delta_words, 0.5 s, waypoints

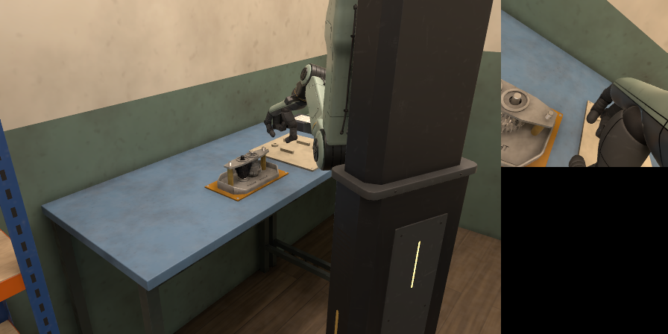R 93 484 1333, -2 100 2, -63 -2 78, 35, tips 20 19 135, 20 94 136, 8 52 89, -13 48 79. Base. Camera 593, -1 40 91, 100 2 0

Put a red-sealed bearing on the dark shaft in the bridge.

R right 150 down 20 away 113 cw 13 tipright 1 open 1t500500500i500500500m500500500r500500501 B500500500
